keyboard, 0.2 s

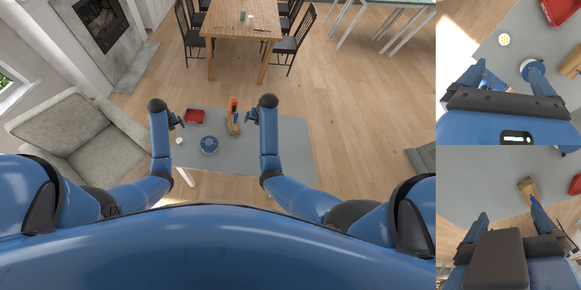R 207 660 496, -1 97 26, -97 -7 25, 94. L -249 690 468, 4 99 15, 87 -11 48, 94. Base. Camera 932, 0 88 47, 100 0 0

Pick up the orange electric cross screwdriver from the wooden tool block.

B 12 0 1.4
